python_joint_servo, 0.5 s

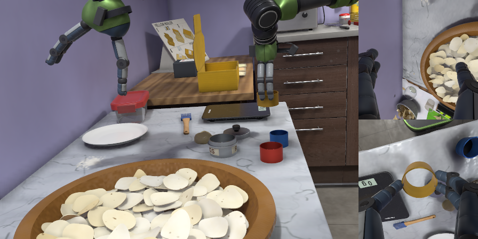R joints -22 -7 91 -35 -103 -62, 374 -169 113, 0 0 -100, 14 99 0, 53, tips 0 -34 145, 12 36 147, -12 36 147. L joints 0 37 56 0 -104 0, 726 220 263, 48 0 -88, -88 0 -48, 126, tips 0 75 145, 12 -74 147, -12 -74 147. Torso joints 790. Base. Camera 407 924 364, 20 -94 -28, -98 -18 -10
right.servo_j([-0.386, -0.129, 1.585, -0.611, -1.801, -1.081])
right.gripper.move(0.053)
right.move_thumb(0.000, -0.034, 0.145)
right.move_index(0.012, 0.036, 0.147)
right.move_middle(-0.012, 0.036, 0.147)
left.servo_j([0.000, 0.645, 0.977, 0.000, -1.821, -0.001])
left.gripper.move(0.126)
left.move_thumb(0.000, 0.075, 0.145)
left.move_index(0.012, -0.074, 0.147)
left.move_middle(-0.012, -0.074, 0.147)
torso.move(0.790)
base.move(0.000, 0.000, 0.000)

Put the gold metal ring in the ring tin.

right.servo_j([-0.622, 0.215, 1.217, -0.663, -1.675, -1.223])
right.gripper.move(0.038)
right.move_thumb(0.000, -0.025, 0.143)
right.move_index(0.012, 0.028, 0.146)
right.move_middle(-0.012, 0.027, 0.146)
left.servo_j([0.000, 0.643, 0.982, 0.000, -1.823, -0.001])
